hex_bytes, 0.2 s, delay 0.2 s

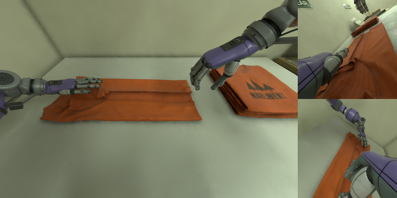R 183 211 241, 0 100 -1, -100 0 8, 35, tips 15 22 124, 21 72 125, 4 72 125, -13 72 122. L -301 350 313, 33 93 17, -82 37 -45, 28, tips 56 -104 74, 27 -141 100, 4 -154 102, -18 -145 97. Base. Head 0 49. Camera 1164, 0 75 66, 100 0 0

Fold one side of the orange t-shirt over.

800800800800800800A1E800800800800800800800800800800800800803815842800800800B4E800800800800800800800800800800800800800800800800800
